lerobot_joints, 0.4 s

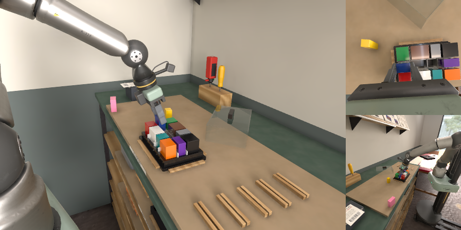R joints -79 47 -76 120 59 41 -9, 507 127 97, 32 -12 -94, -34 -94 0, 35. Torso joints 515. Base. Camera 37 -386 401, 66 64 -39, 70 -71 1
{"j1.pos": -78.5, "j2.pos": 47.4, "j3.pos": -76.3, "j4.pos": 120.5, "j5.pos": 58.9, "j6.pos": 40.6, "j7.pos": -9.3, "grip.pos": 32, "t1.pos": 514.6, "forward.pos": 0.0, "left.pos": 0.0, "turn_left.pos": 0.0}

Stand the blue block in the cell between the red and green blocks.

{"j1.pos": -76.7, "j2.pos": 48.1, "j3.pos": -73.0, "j4.pos": 121.2, "j5.pos": 61.7, "j6.pos": 38.1, "j7.pos": -11.1, "grip.pos": 0, "t1.pos": 514.7, "forward.pos": 0.1, "left.pos": 0.0, "turn_left.pos": 0.0}
